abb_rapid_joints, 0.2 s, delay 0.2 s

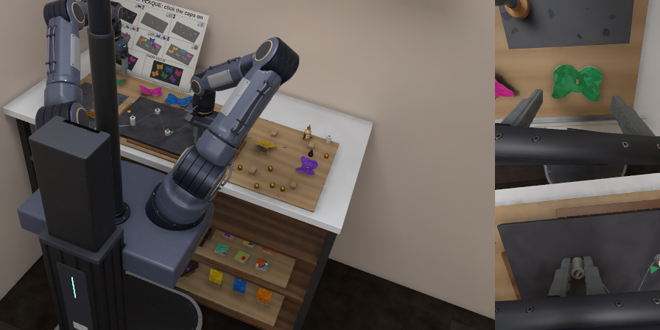R joints 1 38 32 117 -50 51 66, 376 -74 905, 1 0 -100, 1 100 0, 17. L joints 19 51 7 54 -26 71 -15, 607 394 920, 0 0 -100, 14 99 0, 95. Torso joints 524. Base. Camera -795 -530 1905, 74 18 -65, 34 -93 13
T_ROB_R: MoveAbsJ [1.4,38.2,31.5,116.9,-50.4,51.5,66.2], vmax, fine, tool0;
T_ROB_R: g_MoveTo 16.8;
T_ROB_L: MoveAbsJ [18.8,51.4,6.5,53.7,-26.1,71.0,-15.3], vmax, fine, tool0;
T_ROB_L: g_MoveTo 94.6;
Set_torso [523.8];
Set_base [0.0,0.0,0.0];

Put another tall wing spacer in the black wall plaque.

T_ROB_R: MoveAbsJ [1.2,39.1,30.6,117.1,-51.4,50.5,66.9], vmax, fine, tool0;
T_ROB_R: g_MoveTo 29.8;
